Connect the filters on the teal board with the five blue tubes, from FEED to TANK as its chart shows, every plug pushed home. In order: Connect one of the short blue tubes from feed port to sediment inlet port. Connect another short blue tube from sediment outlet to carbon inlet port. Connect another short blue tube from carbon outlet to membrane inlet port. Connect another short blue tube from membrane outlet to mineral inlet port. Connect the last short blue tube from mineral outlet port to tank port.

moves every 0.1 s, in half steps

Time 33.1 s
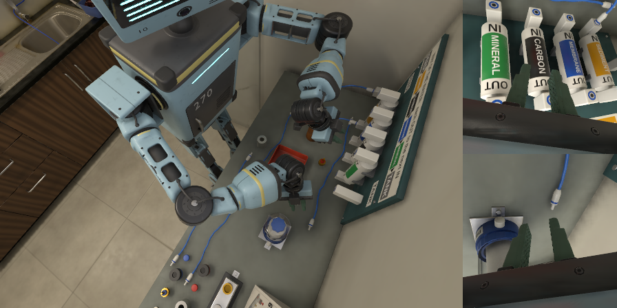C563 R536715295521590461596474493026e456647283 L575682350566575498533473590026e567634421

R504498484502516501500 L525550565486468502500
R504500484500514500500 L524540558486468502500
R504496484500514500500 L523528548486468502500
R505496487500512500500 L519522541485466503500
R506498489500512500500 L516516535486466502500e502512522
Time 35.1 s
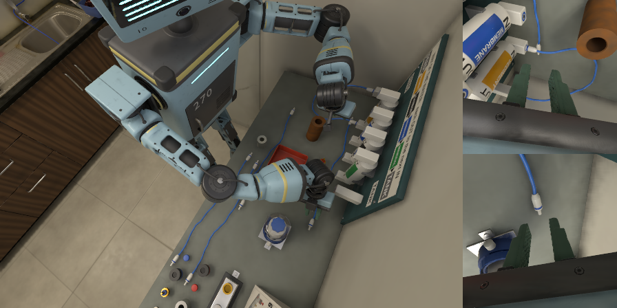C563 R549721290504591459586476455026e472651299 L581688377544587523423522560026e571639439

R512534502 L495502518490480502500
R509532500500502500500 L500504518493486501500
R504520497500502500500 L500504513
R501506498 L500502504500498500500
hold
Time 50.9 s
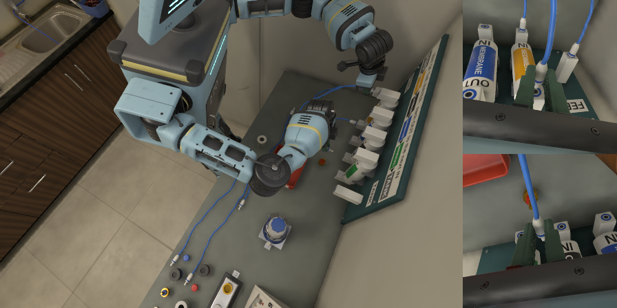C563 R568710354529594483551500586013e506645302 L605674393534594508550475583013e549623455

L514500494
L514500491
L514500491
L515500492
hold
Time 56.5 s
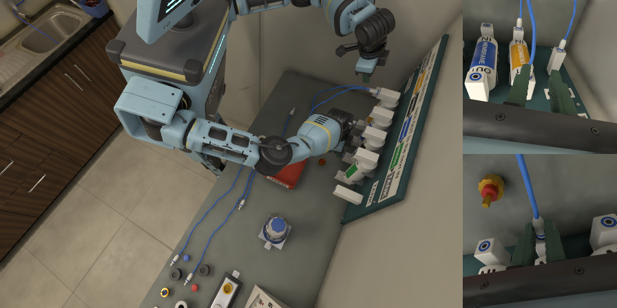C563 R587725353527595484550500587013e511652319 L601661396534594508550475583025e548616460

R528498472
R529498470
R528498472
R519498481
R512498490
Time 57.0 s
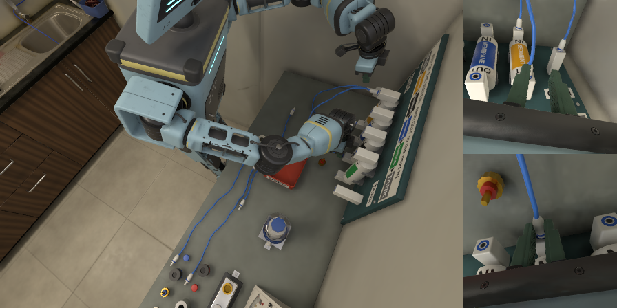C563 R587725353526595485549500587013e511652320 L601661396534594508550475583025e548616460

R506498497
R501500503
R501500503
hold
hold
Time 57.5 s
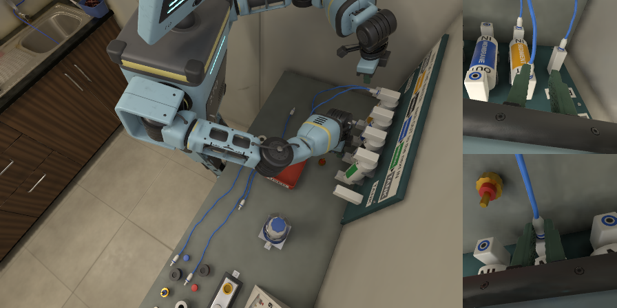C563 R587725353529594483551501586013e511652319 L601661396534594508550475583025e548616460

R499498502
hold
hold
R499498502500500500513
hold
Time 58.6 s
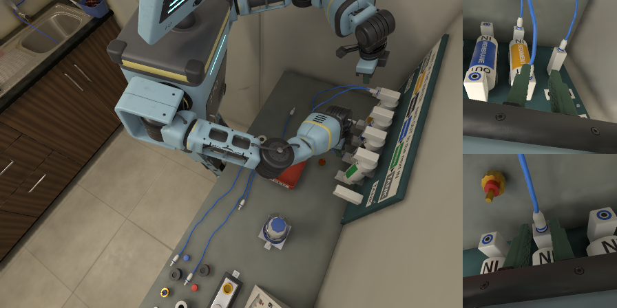C563 R585720354529594482551500586026e511649316 L601662396534594508548475584025e548617460

R458420476500524500500e493456449 L494506499497478496500
R452414462498530499500 L492506498497472494500
R451414455498534499500 L491510500495468493500
R451416455499534502500 L487512503494466495500
R456412455499534502500 L487512504494466495500e500500496
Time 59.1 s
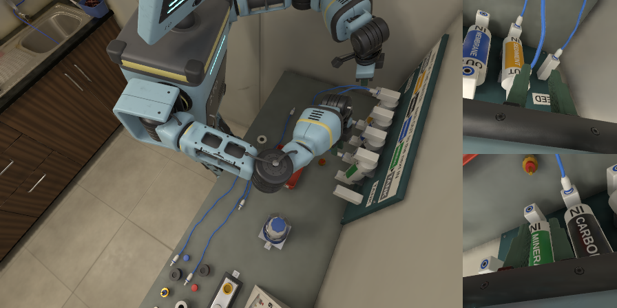C563 R573697344524594474572501569026e507638302 L598664396535592514523477594025e548618459

R458410456497534501500 L485514503497466494500
R459412454497534501500e483454467 L481516502497466494500
R457420453497532501500e482458466 L479522501496470495500
R459430456497528501500e481452468 L482518500496474495500
R467446467499520502500e482450475 L486514502497482496500
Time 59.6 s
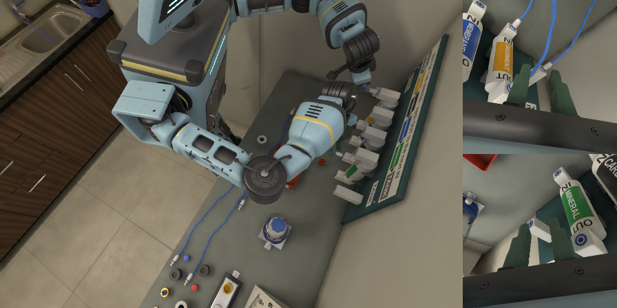C563 R562675332516593466589502546026e502627292 L594669396535591521493480598025e549620457

R478460477500512500500e484452483 L488508501
R490480488e491472491 L496504500500498500500
hold
R500500500
hold
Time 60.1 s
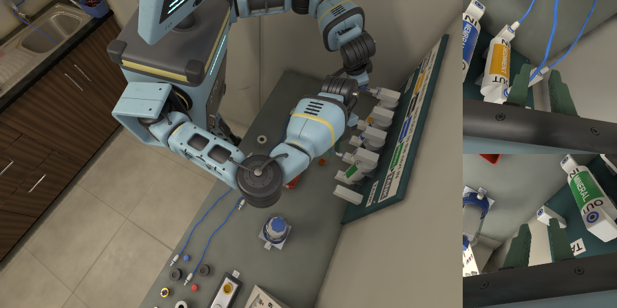C563 R559670329514593465591502541026e500620290 L592670396535591522489480598025e549620457

hold
hold
R500502500 L500500500
hold
hold
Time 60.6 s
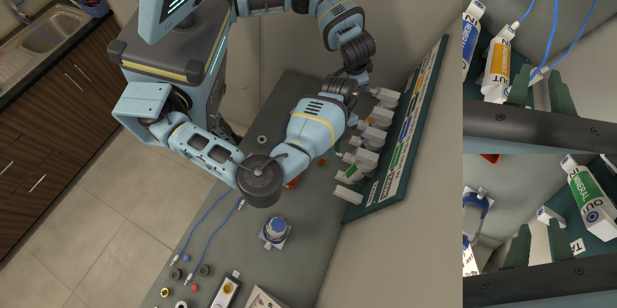C563 R559670329514593465591502541026e500620290 L592670396535591522490480598025e549620457

hold
B496501500
B485504500
B471509500
R491494504 B457513500
B449515500
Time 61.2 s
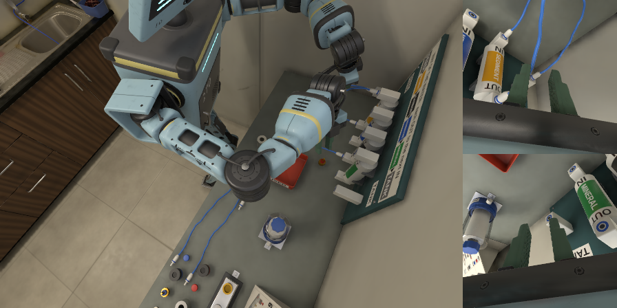C563 R550671334513593465591502541026e490620296 L583670402534591522490480597025e539620463

R494496503 B447516500
B452514500
B462511500
B476507500
hold
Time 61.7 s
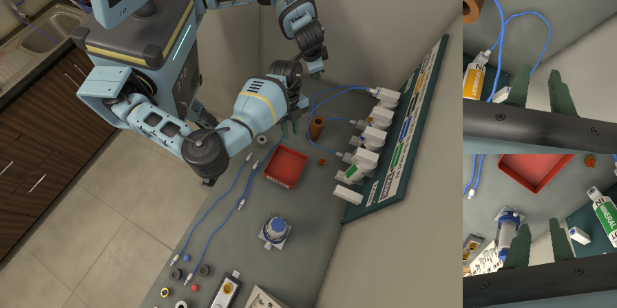C563 R528670347514593465591501541026e470620308 L561669415535591522490481598025e518620476

hold
hold
hold
hold
hold
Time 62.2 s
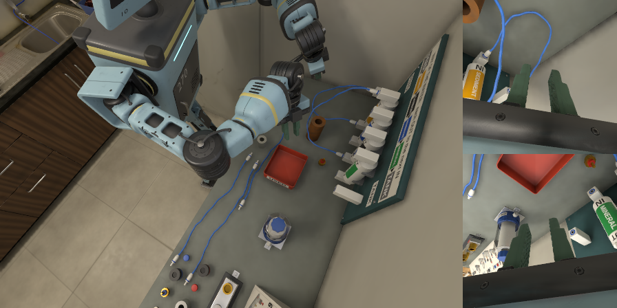C563 R529670347514593465591502541026e470620308 L562670414535591522490480598025e519620475

hold
hold
hold
hold
R485516490500504500500 L493518501498494499500
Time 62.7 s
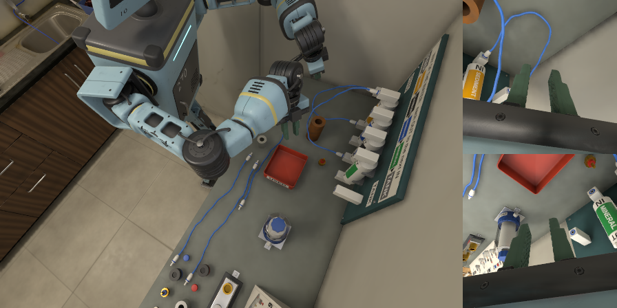C563 R529670347514593465591502541026e470620308 L562670414535591522490480598025e518620476

R472534476500510500500 L487540500499488497500
R460550464498520499500 L482556500497478496500
R454554458498530499500 L479558498496470495500
R450562458497534501500 L479558501495468493500
R449564460497534501500 L481558502495468493500
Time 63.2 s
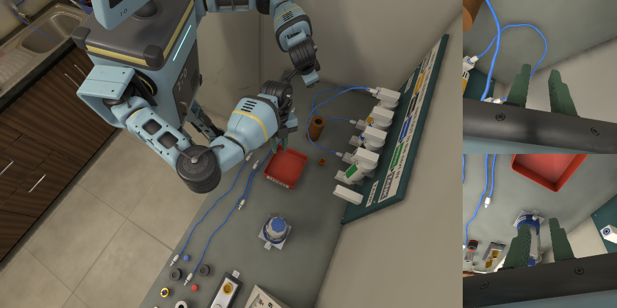C563 R518683338507592462598502521026e464628300 L557684414533591526468484594025e519629474

R449568460498534499500e470530471 L483558502494466495500e497530489
R446572456498534499500e467530472 L484562501494466495500e496530487
R445572454498534499500e465534473 L482562500495466493500
R445574454497534501500e464536474 L480562499497466494500
R447570455497534501500e463532476 L481560497496468495500
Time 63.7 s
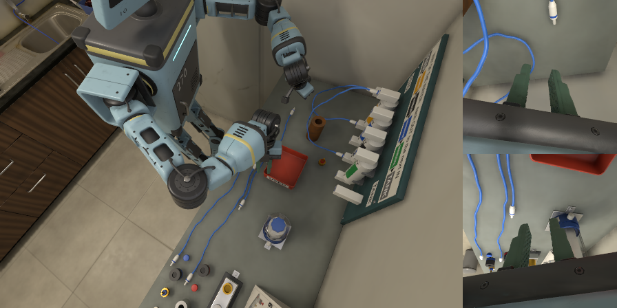C563 R504702326494591460599501489026e454637293 L553700415529590532440491579025e517638471

R445566454498534499500e461528475 L481560497494468495500
R446562456498534499500 L479562498495466493500
R446558456498534499500 L479564498495466493500
R453554460498532499500 L484564496496470495500
R460556468498528499500 L488566501496474495500
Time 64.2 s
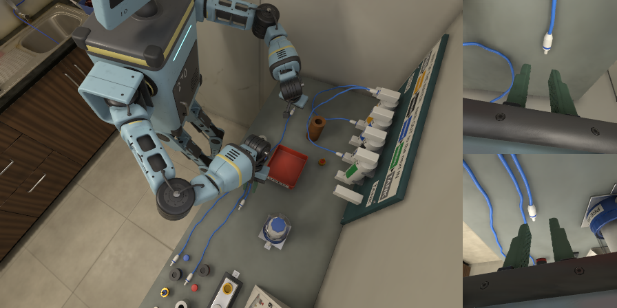C563 R489718315483591462591500459026e444644287 L548717414523590536418498557025e515649466

R473552477498520499500 L492558503497482496500
R487540486500510500500 L498542504499492497500
R494520495 L501522503
R498506499
L500500500
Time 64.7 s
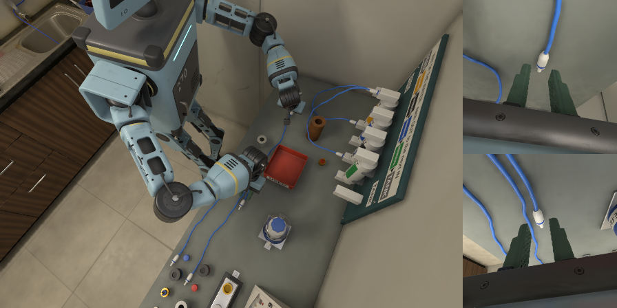C563 R486727311479591464587500450026e441647286 L547727414521590537413500550025e513655465

Le502492501
hold
hold
R498510495 L500510504499498502500
R494520490 L501520507
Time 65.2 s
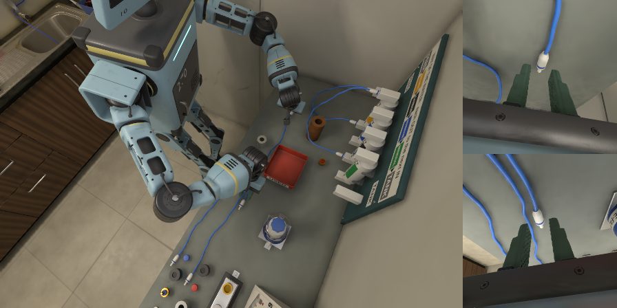C563 R485728311479591464587500450026e441648286 L547727415521591537413500550025e513654465

R492530485 L502528510
R493534483 L503530511
R492532485e497506501 L503530513
R493526487498498499500e499502502 L503526511
R496518491 L504518509
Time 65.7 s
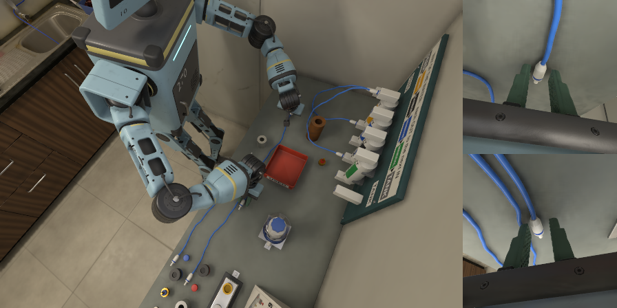C563 R484736307479591463587500451026e440650286 L548735418520591537413500549025e511658465

R496514495 L503512504
R497510496 L501508503
hold
hold
hold
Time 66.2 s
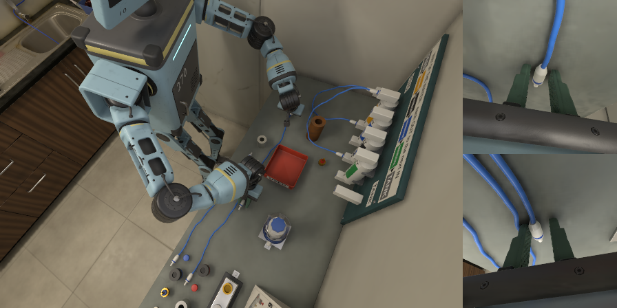C563 R483737306479591463587500451026e439650287 L548736418521591537413500550025e511659465

R498502499500500500474 L500502500500500500475
hold
hold
hold
hold
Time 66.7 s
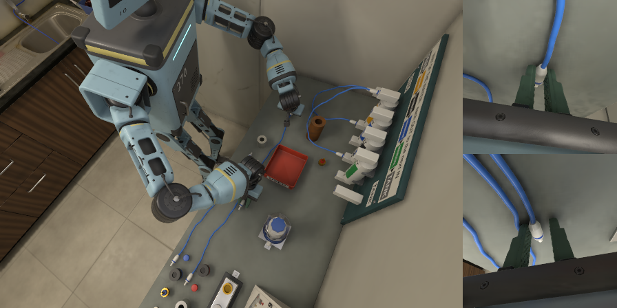C563 R483737306479591463587500451022e439650287 L548736418521591537413500550013e511659465

hold
hold
hold
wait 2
R503488499 L500488500
R503466499 L500466500
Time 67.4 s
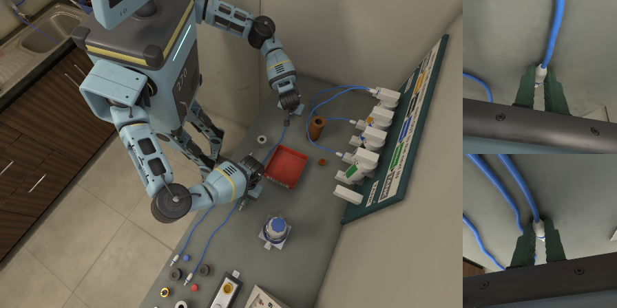C563 R483736306479591463587500451014e439650286 L548735418521591537413500550013e511659466

R501434503 L501434503
R499412506 L499412506e522452527
R501398512 L497400510e523444530
R502398519501498503500 L498398512499502502500e519446532
R512400524501494503500 L504400513500506500500e514448530
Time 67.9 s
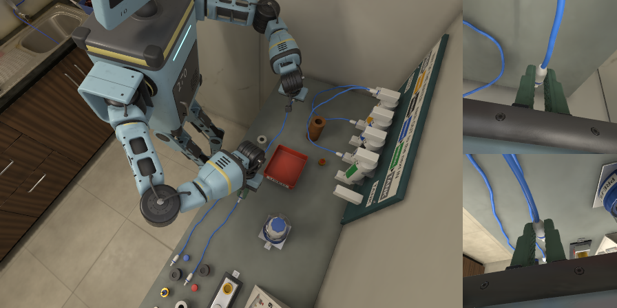C563 R483711309480591463588500452014e436641283 L548710421521591535414500551013e516647473

R525404531500492500500 L511404513502512501500e511448526
R541410530500490500500 L521410504502516501500e509450514
R557418525499486502500 L534416491502518501500e507452499
R568422517500482500500e551460524 L544422480500522500500e505454487
R574424514500480500500e549440528 L548426473500524500500e501456480
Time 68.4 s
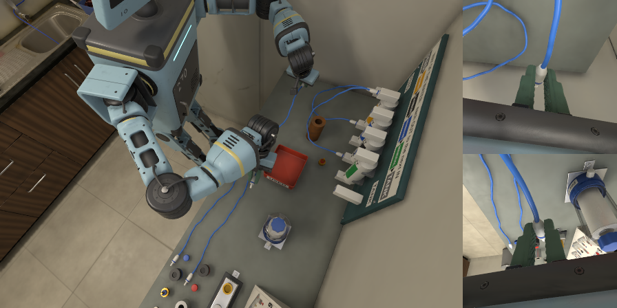C563 R497688315485590460593500464014e446632286 L556687419527591532424500565013e519634476

R569424511500480500500e542424528 L543426477500524500500
R558424514500480500500e533424528 L531430489500522500500
R542434515501484498500e522432523 L519442498500516500500
R527448514501492498500e513442518 L511452501500510500500
R513470509e507464513 L506470501500504500500
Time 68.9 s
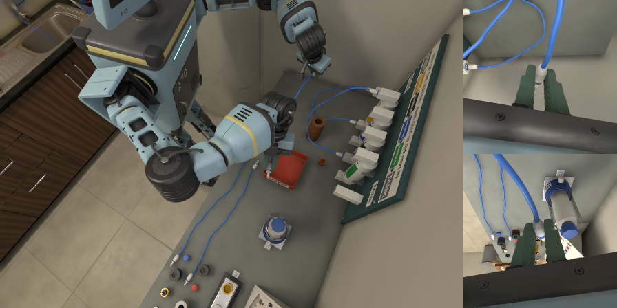C563 R509671319490590459597500477014e454613293 L562671417531591527435499576013e519624474

R505484503
hold
hold
R500500500
hold
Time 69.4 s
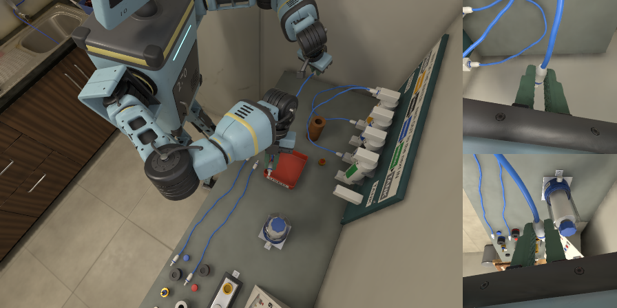C563 R509670319490591459597500477014e454611294 L562670417532591527435500576013e518623474

B503496502
B507491504
B511485507
B516479509
B520474511
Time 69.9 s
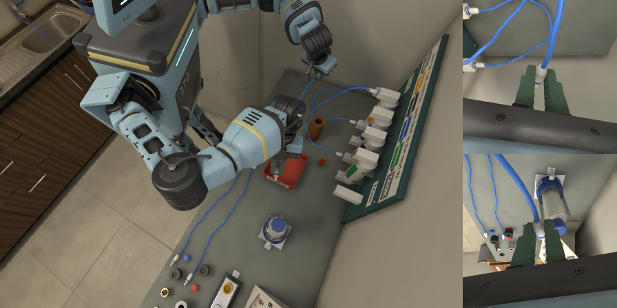C563 R515670313491590458598500479014e459611288 L565670412531591528433500574013e520623469

L501500498 B522470513
B524468515
B526466516
B527465516
B526465516
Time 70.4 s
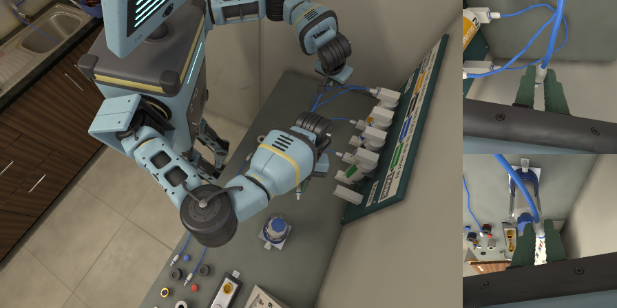C563 R530670298494591458599500484014e475611270 L575670400529591530429500570013e526623455

B525466515
B524468514
B521472513
B518476511
B514481509
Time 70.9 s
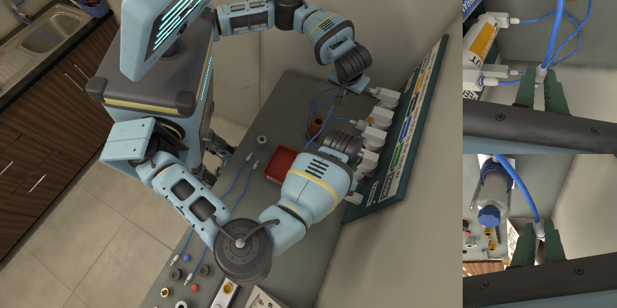C563 R544670285496591458599500489014e491611255 L583670389528591531426500567013e532623442

B510487506
B505493503
hold
hold
hold
